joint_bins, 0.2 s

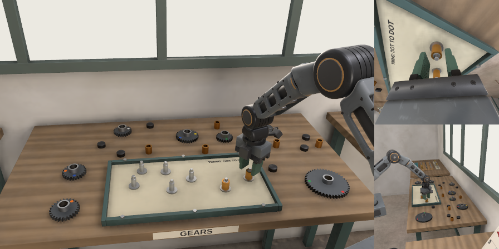R joints 0 46 92 0 42 72, 562 -4 60, 0 0 -100, -95 -31 0, 36. Torso joints 559. Base. Camera -113 548 710, 78 -38 -51, -42 -91 2

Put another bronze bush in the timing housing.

128 129 128 128 127 128 98 141 128 128 128
